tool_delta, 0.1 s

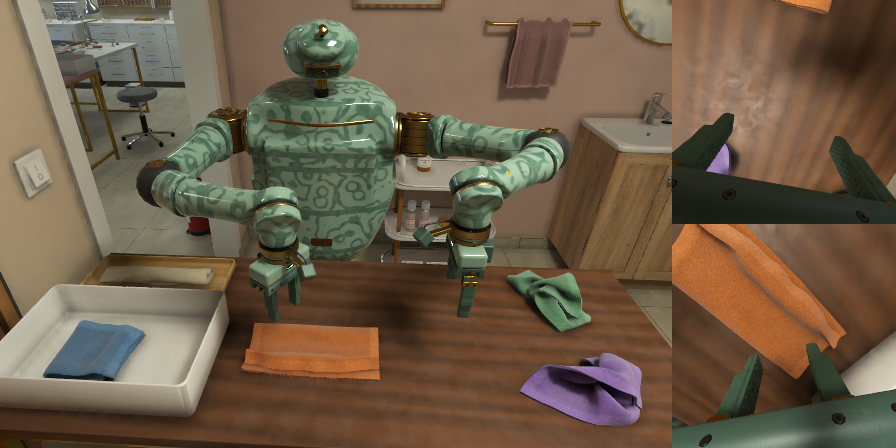R -101 567 642, 0 100 1, -62 1 -79, 47. L 231 536 649, 0 100 0, 5 0 100, 100. Base. Camera 686, 0 51 86, 100 0 0

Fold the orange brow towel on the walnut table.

R515491504500501516501 L501500501500500500500 B500500500
